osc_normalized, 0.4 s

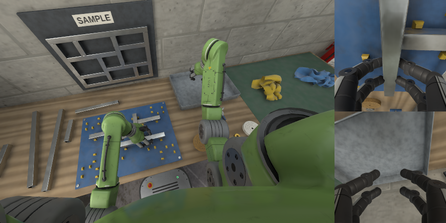R 585 -335 177, 44 -13 -89, 27 96 0, 35, tips 18 -25 146, 18 26 146, -18 25 146, -18 -25 146. L 342 28 35, 0 -37 -93, 100 0 0, 19, tips 18 17 145, 18 -17 145, -18 -17 145, -18 17 145. Base. Camera 99 -18 679, 50 -13 -85, -25 -97 0

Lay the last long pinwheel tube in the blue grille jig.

[0.000, 0.000, 0.000, 0.000, 0.000, 0.000, 0.46, 0.000, 0.000, 0.000, 0.000, 0.000, 0.000, 0.000, 0.000, 0.000, 0.000, 0.000, 0.000, 0.005, 0.005, -0.069, 0.000, 0.000, 0.000, 0.94, 0.000, 0.000, 0.000, 0.000, 0.000, 0.000, 0.000, 0.000, 0.000, 0.000, 0.000, 0.000, 0.000, 0.000, 0.000]
